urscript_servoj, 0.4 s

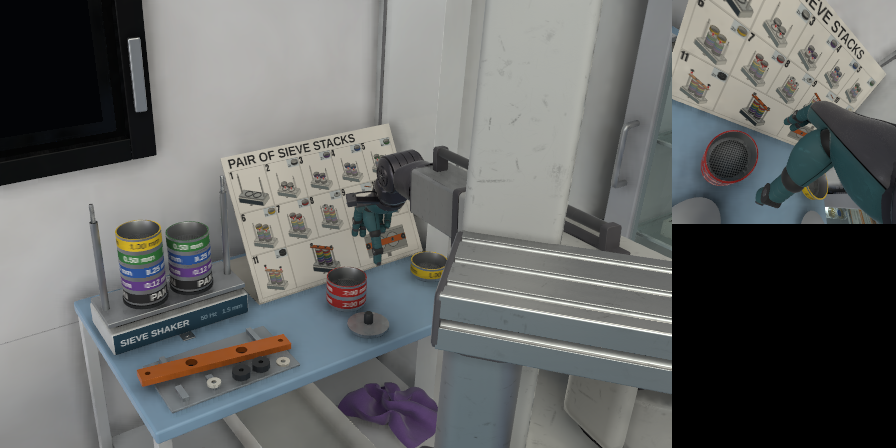R joints -40 84 123 -5 -47 9, 588 467 117, 0 1 -100, 83 56 0, 93, tips 15 -10 122, 24 104 119, 6 105 123, -8 31 78, -18 32 70. Torso joints 679. Base. Camera -677 154 814, 86 26 -45, 30 -96 2
servoj([-0.7067, 1.4685, 0.123, -0.0835, -0.8267, 0.1544])
rq_move(0)
set_thumb([0.015, -0.010, 0.122])
set_index([0.024, 0.104, 0.119])
set_middle([0.006, 0.105, 0.123])
set_ring([-0.008, 0.031, 0.078])
set_little([-0.018, 0.032, 0.070])
set_torso([0.679])
set_base([0.000, 0.000, 0.0000])

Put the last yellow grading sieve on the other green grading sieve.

servoj([-0.5593, 1.4222, 0.147, -0.0196, -0.7747, 0.0385])
set_index([0.024, 0.103, 0.119])
set_ring([-0.008, 0.031, 0.077])
set_base([0.000, 0.000, -0.0002])
